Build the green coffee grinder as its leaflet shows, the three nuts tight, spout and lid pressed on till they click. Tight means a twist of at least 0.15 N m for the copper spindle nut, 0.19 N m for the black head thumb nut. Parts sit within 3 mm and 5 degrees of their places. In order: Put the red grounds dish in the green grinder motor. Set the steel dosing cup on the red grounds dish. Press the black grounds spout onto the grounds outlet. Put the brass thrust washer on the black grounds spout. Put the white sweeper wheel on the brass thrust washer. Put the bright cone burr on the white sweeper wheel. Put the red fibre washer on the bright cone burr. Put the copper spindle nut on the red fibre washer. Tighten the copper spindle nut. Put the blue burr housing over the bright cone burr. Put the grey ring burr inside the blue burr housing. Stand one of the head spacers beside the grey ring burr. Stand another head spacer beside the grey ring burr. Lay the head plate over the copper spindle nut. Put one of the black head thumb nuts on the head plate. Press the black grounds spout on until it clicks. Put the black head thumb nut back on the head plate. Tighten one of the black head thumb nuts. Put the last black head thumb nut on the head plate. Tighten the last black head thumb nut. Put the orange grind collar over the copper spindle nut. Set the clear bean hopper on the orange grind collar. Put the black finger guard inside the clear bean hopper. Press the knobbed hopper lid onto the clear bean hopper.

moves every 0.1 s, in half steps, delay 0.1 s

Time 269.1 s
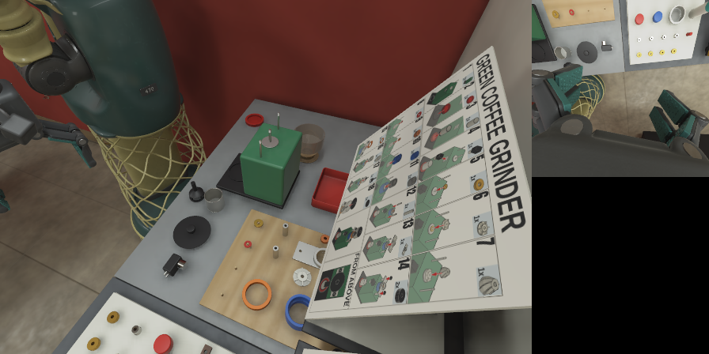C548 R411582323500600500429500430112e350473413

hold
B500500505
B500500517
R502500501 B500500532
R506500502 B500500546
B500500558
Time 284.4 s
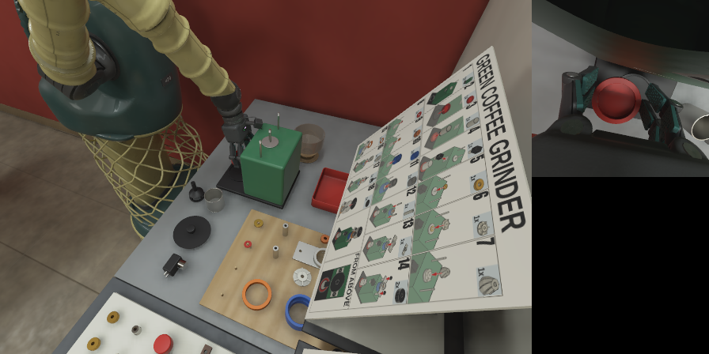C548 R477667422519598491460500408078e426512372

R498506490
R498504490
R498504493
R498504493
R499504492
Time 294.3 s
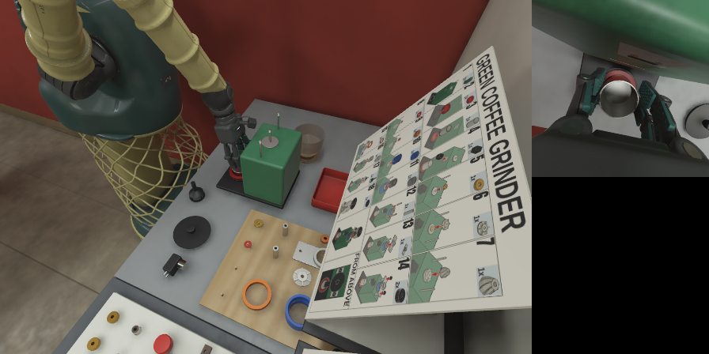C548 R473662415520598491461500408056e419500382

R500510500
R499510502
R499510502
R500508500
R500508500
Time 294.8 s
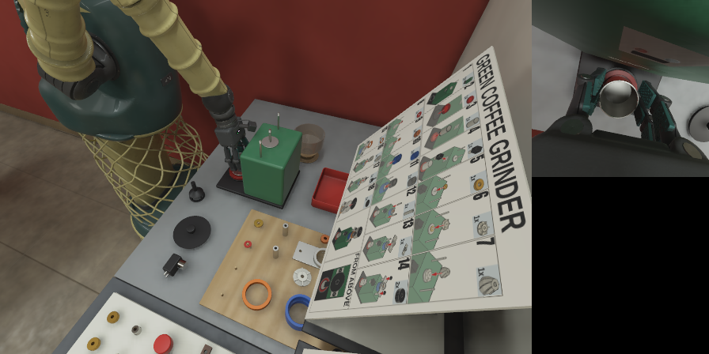C548 R473665415520598491461500408056e422503381

R500510500
R500508500
R500506500
R499504502
R499498502
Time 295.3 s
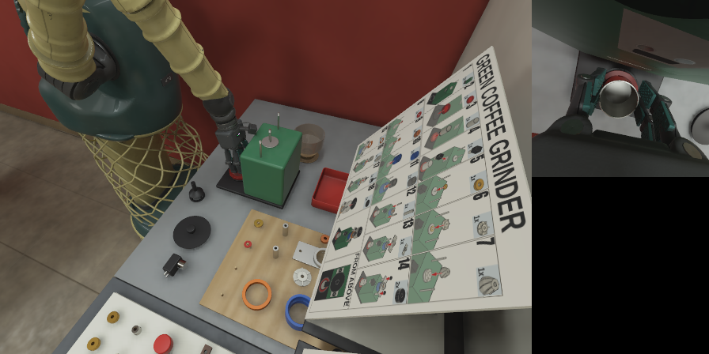C548 R473667415520598491461500408056e423504380

hold
hold
R500500500
hold
hold
R500500500500500500515
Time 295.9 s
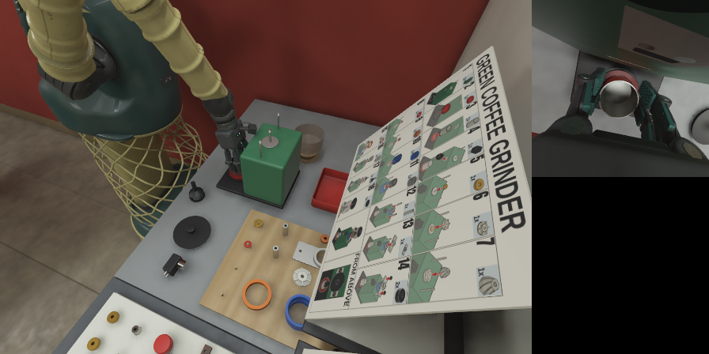C548 R473667415520598491461500408056e423504380

R500500500500500500513
hold
hold
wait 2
R499482502
R496464502
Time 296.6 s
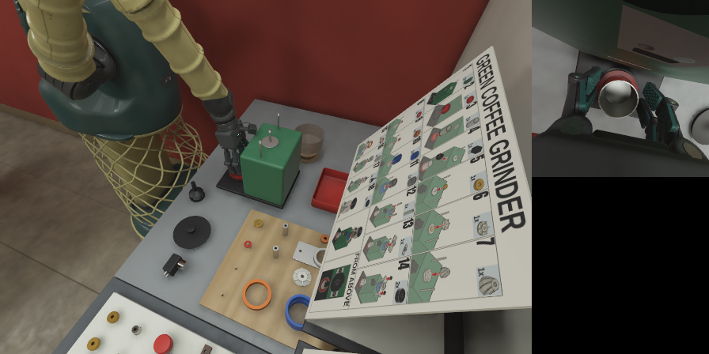C548 R473667415520598491461500408069e422503381

R492458501500502500500
R488462493500508500500
R479468475503518500500
R467474458506528502500
R461480443506534502500e436492459
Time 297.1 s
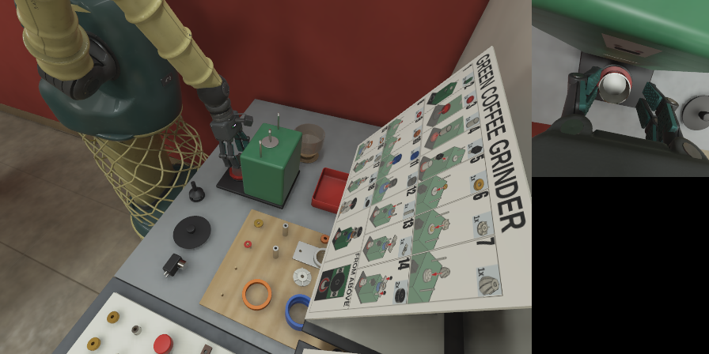C548 R469657412519598491452501412069e409496379

R463482434505534504493e433496456
R463484424505536504500e428500452
R464486417503536503500e424502452
R464488414503536503500e424506454
R464490417505536504500e429508458
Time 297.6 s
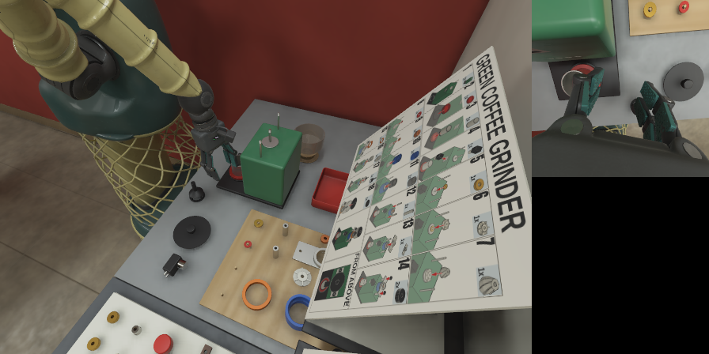C548 R459652392514599490426504433062e388496366

R465494418505536504500e436510464
R469500421503536503500e444512468
R470504422503536503500e453514472
R472506423503536503500e460512476
R472510426503536503500e468514477
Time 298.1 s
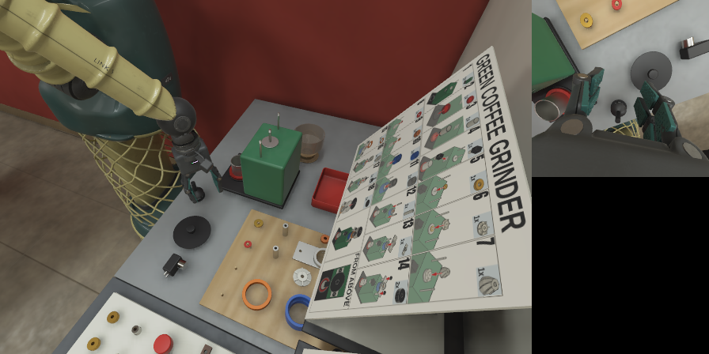C548 R450652370509599492408505462062e371500356

R474514428503536503500e472514480
R472516429505536504500e477516481
R475516432505536504500e479516481
R476518437503536503500e484516482
R477520443503534503500e490514484
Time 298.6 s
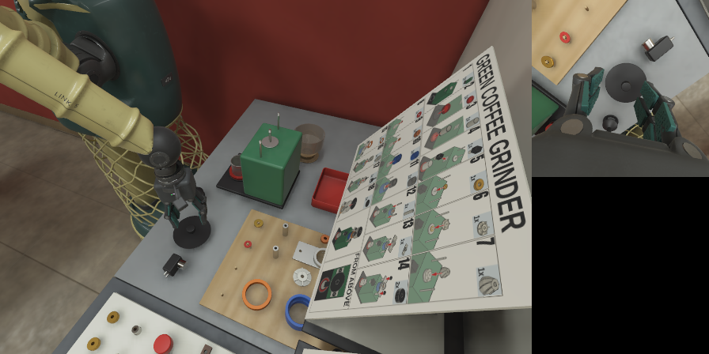C548 R442656351504600495400504495062e364505350

R477522448503536503500e497514485
R478524451503536503500e500514484
R479524455503534503500e501516486
R483524461503532503500
R487524472503526503500
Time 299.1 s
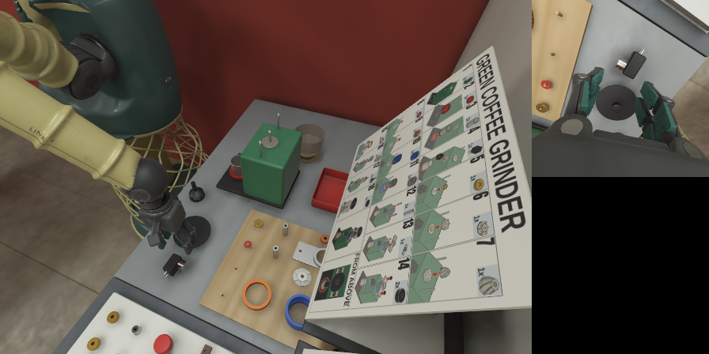C548 R436663337501600498404502528063e362510345

R491522480502520501500
R494522488502514501500
R495522496500508500500
hold
R502502501500500500500
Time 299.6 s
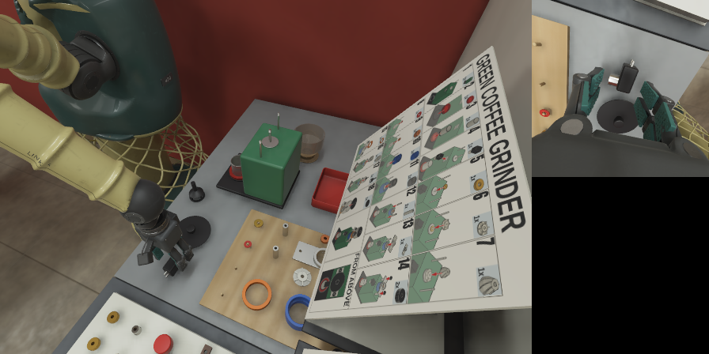C548 R434669333500600500409500542063e366512343

hold
hold
R500512500e505508494
R499526502e516514490
R500530500e522514492
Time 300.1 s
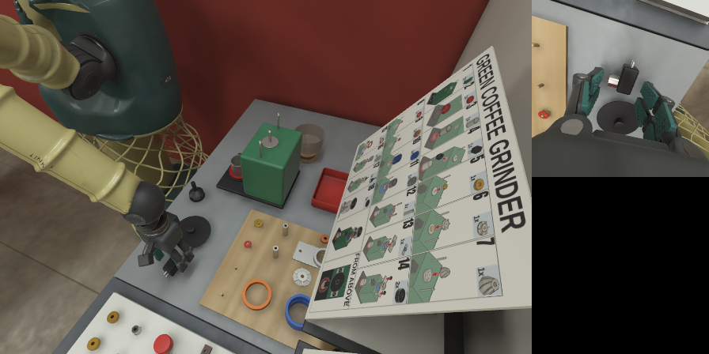C548 R434671333500600500409500542062e368514342

R502526501500502500500e522512495
R500524503e522510495
R502522501e521510493
R500520500e518510494
R500516500e514508496
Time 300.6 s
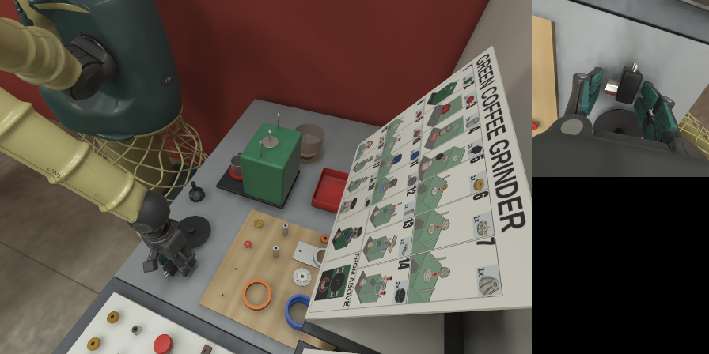C548 R434678333500600500410500543062e373517340

R499508502e507504498
Re503500500
R500498503
R502498501500500500472
hold
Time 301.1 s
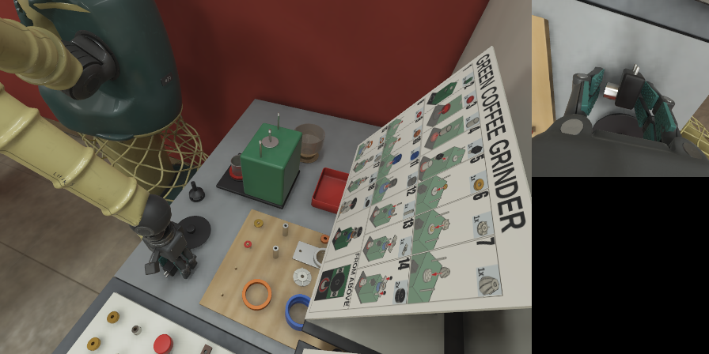C548 R434680333500600500410500543063e375518340

hold
hold
hold
hold
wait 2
R501488506499498502500
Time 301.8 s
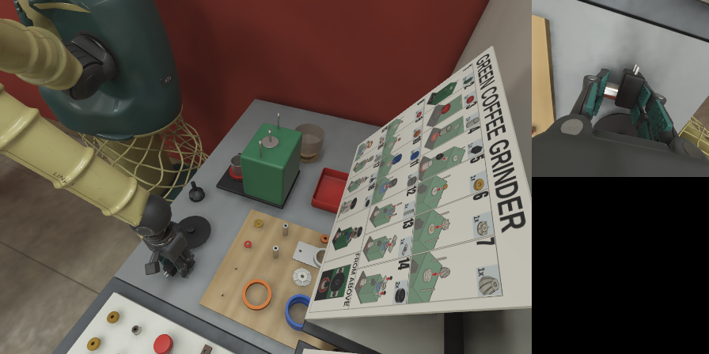C548 R434680333500600500410500543045e375518340

R502476510497496503500
R502472520495492509500e517478524
R505474529493488518500e543476532
R508472537491484524500e568470547
R509470546490480528500e577468554
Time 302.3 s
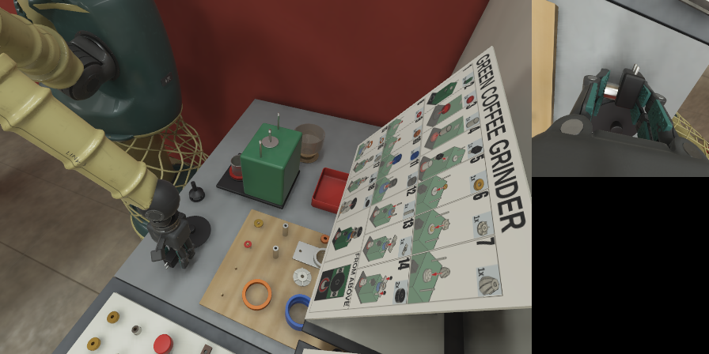C548 R436673339488599495406491534045e383511348

R508466550490478528500e576468558
R508466550489480527500e573472559
R508466550489480527500e571474562
R507466552490480528500
R507468552490480528500
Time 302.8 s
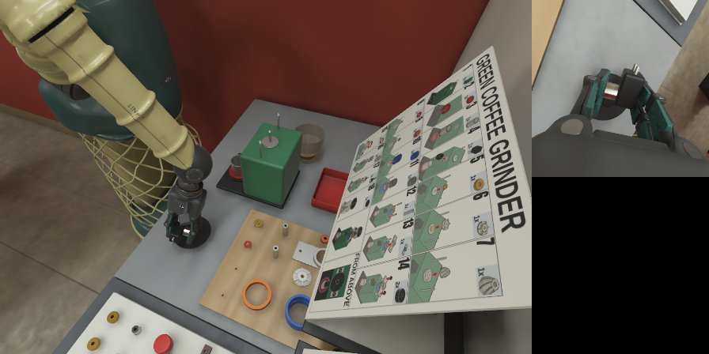C548 R437664353466592480407469518045e404503365

R506468553490480528500
R503468554490480528500e560488566
R501468557490480528500e556492565
R502470558490480528500e555492569
R504468559490480528500e555494575
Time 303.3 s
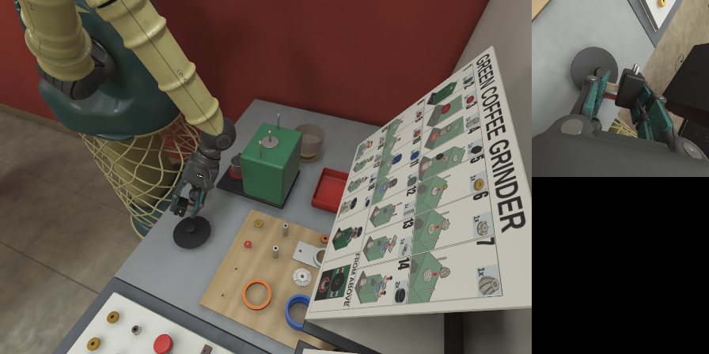C548 R439655368449578463416446504045e421500385

R504470559489480527500e555498575
R503474557489480527500
R507480555490480528500
R515484555490480528500e556516571
R522488556490480528500e559524570
